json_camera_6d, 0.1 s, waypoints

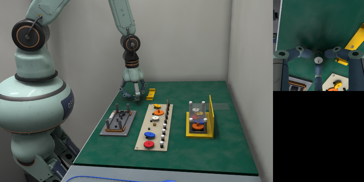R -6 33 1142, 8 92 38, 96 4 -29, 34, tips 0 -25 133, 21 12 133, -22 12 133. Base. Camera 475, -8 -92 -38
{"arm": {"position": [-0.006, 0.033, 1.142], "rotation": [0.285, -0.386, 0.877, 0.955, 0.037, -0.294], "gripper": 0.034, "thumb": [0.000, -0.025, 0.133], "index": [0.021, 0.012, 0.133], "middle": [-0.022, 0.012, 0.133]}, "base": [0.000, 0.000, 0.000]}

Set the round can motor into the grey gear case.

{"arm": {"position": [-0.006, 0.033, 1.142], "rotation": [0.284, -0.387, 0.877, 0.955, 0.036, -0.294], "gripper": 0.032, "thumb": [0.000, -0.022, 0.133], "index": [0.019, 0.011, 0.133], "middle": [-0.019, 0.011, 0.133]}, "base": [0.000, 0.000, 0.000]}
